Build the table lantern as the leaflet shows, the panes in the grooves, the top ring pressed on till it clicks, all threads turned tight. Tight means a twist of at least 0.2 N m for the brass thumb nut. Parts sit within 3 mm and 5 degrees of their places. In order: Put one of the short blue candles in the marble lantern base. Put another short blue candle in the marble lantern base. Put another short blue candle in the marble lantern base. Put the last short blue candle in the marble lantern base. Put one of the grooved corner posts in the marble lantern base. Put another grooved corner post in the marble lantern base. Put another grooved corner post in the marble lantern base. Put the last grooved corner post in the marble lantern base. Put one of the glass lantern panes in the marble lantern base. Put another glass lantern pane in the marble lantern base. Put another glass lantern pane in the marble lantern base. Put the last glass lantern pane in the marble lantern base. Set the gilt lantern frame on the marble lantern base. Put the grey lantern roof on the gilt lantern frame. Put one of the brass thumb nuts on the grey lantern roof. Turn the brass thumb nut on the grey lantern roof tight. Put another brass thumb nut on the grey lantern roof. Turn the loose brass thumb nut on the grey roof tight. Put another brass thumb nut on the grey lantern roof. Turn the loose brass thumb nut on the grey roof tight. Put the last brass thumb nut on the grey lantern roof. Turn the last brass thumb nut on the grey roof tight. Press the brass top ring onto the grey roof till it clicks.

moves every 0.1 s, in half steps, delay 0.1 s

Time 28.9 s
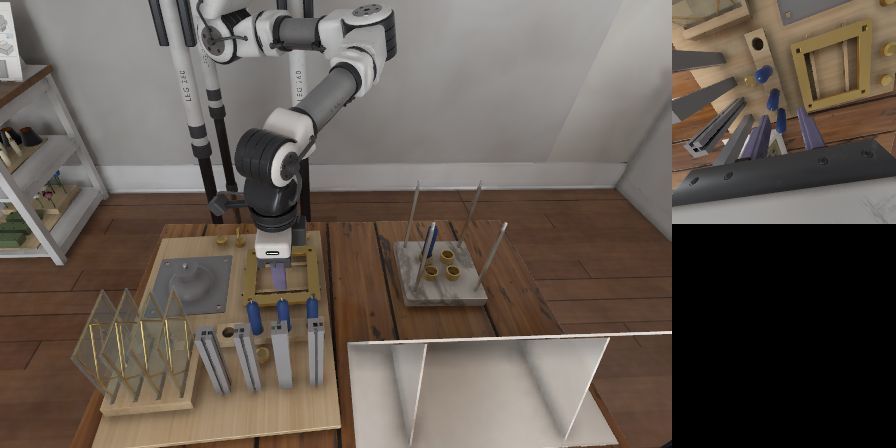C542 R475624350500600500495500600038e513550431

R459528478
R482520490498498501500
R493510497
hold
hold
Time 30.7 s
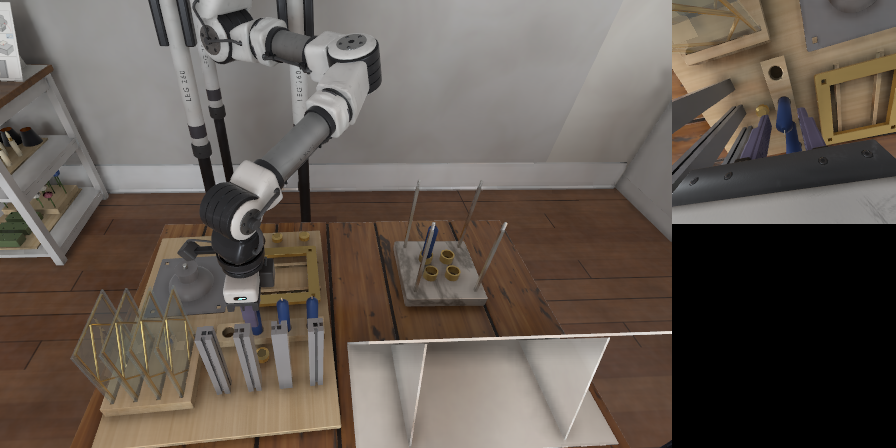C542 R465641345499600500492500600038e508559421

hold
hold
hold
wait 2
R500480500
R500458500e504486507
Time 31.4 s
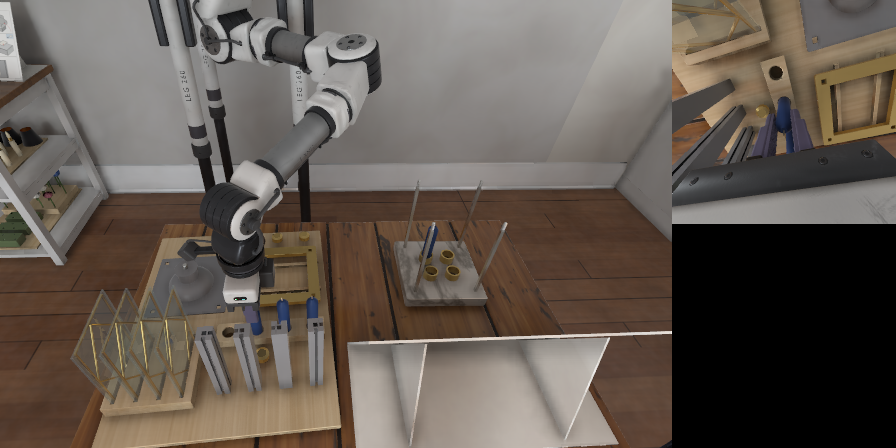C542 R465640345499600500492500600020e508559421

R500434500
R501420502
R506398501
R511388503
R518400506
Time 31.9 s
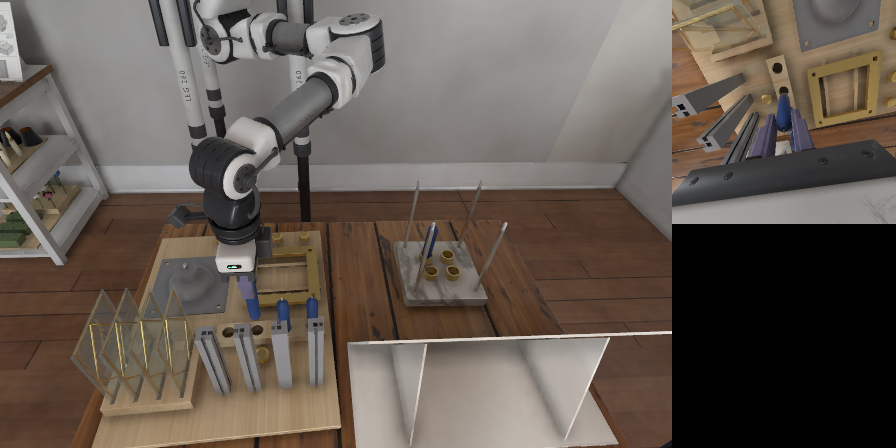C542 R465620345499600499492501600021e509551424

R527424509
R552444520
R579454529
R604458539
R615458542
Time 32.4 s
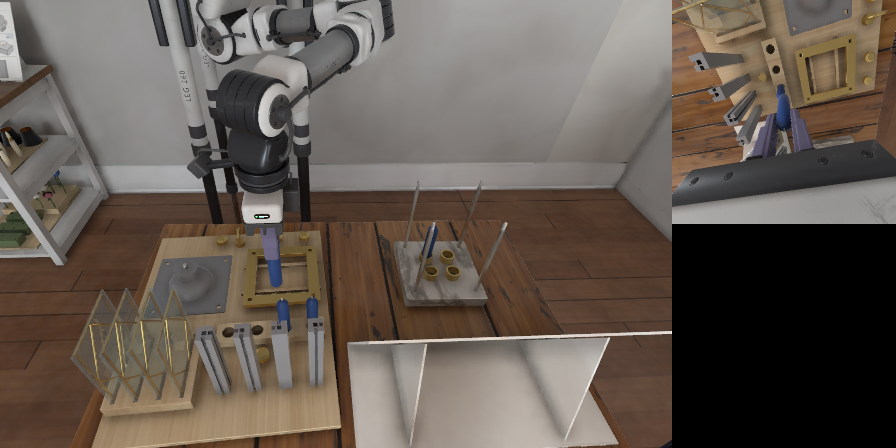C542 R478603350499600499492500600020e512542432

R620456543
R619454544
R619456544
R619456544
R618456543
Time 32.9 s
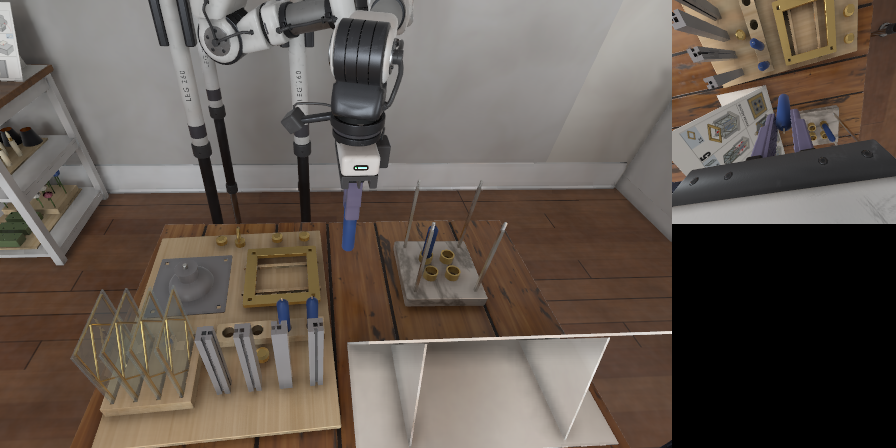C542 R508592360499600499492501600020e520538449

R618456543
R620462543
R620470543
R613492543
R600518537500500500500
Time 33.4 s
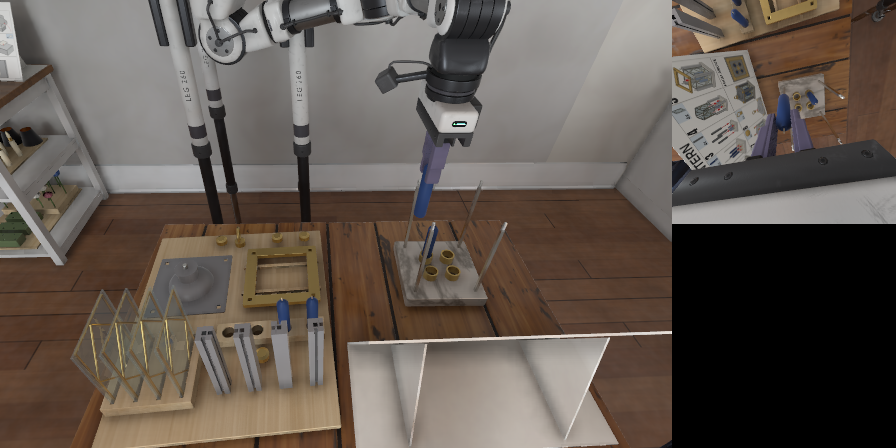C542 R539582371500600499492501600020e522537459

R582556530
R563588522
R552612520
R548620517
R545624517
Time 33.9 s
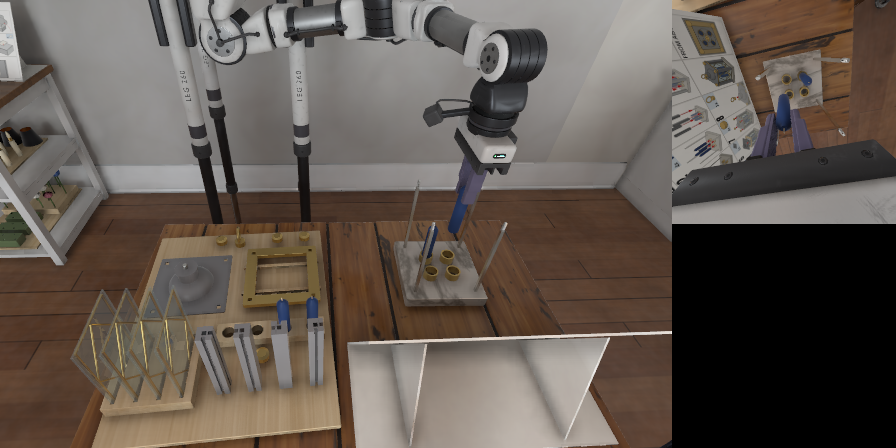C542 R557601377500600499493501600020e525546462

R540622515
R525606510
R512582504
R503546501
R500518500
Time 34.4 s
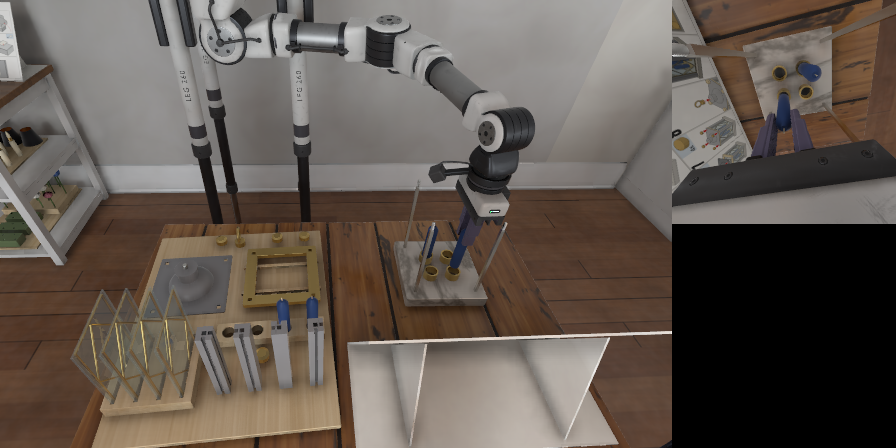C542 R565627380500600499493501600020e527560462

R500502500
hold
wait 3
R501510502501500497500
R503520501501500494500
R502526499
